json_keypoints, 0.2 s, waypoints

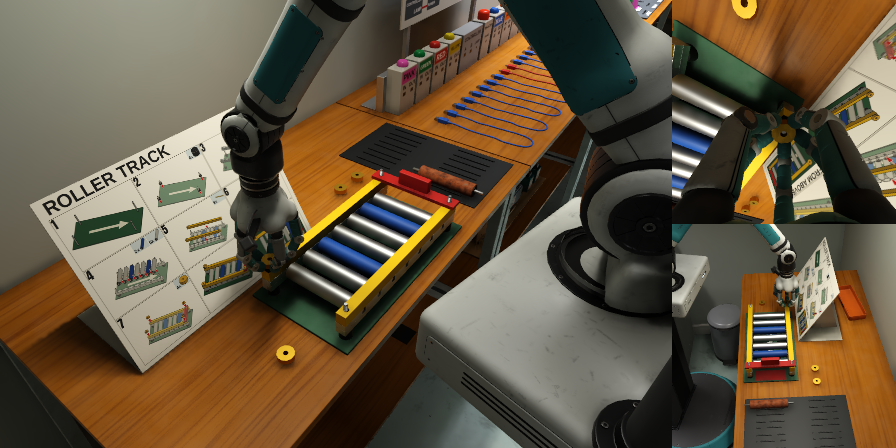R 513 184 82, 0 0 -100, 99 -17 0, 23, tips 0 -19 146, 18 -5 146, 12 15 146, -11 16 147, -20 -7 146. Base. Camera -41 501 662, 60 -50 -63, -65 -76 -1
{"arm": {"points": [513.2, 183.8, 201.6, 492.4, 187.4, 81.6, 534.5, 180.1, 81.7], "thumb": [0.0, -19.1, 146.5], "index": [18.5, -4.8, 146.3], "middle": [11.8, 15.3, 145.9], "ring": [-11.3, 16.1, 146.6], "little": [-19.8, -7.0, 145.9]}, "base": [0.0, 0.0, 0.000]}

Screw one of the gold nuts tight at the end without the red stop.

{"arm": {"points": [512.0, 182.6, 202.4, 500.6, 190.9, 82.4, 523.5, 173.7, 82.4], "thumb": [0.0, -7.9, 140.8], "index": [4.1, -2.3, 139.3], "middle": [3.3, 5.0, 138.9], "ring": [-1.9, 1.9, 137.6], "little": [-6.6, -4.6, 139.1]}, "base": [0.4, 0.8, 0.001]}
